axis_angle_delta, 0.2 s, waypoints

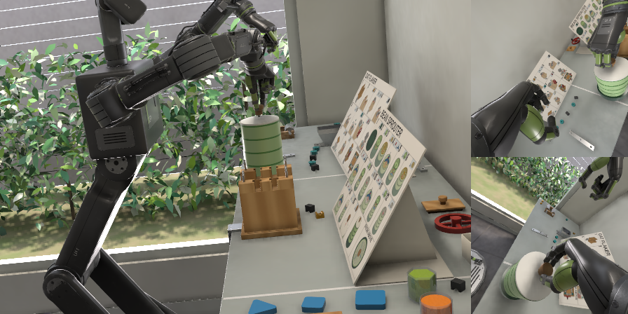R 412 13 260, 0 0 -100, 17 99 0, 22, tips 16 28 124, 24 65 125, 6 65 125, -10 43 56, -22 42 51. L 443 259 376, -1 0 -100, -86 50 1, 14, tips 17 -27 106, 17 -67 107, 7 -43 74, -10 -40 66, -21 -39 59. Base. Camera 488 -1761 583, -9 96 -26, 99 6 -13

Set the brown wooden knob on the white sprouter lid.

right position: 0.0 0.0 -0.1; rotation: 0.46 -0.87 -0.19 0.1; gripper: 0.7; thumb: 0.0 2.0 -0.6; index: -0.1 -1.0 -0.3; middle: 0.0 -1.3 -0.5; ring: 0.0 0.0 0.0; little: 0.1 -0.1 0.1
left position: 0.0 0.0 0.0; gripper: 1.4; thumb: 0.1 0.1 -0.1; index: 0.0 0.0 0.0; middle: 0.0 0.0 0.0; ring: 0.0 0.0 0.0; little: 0.0 0.0 0.0
base: 0.0 0.0 0.0
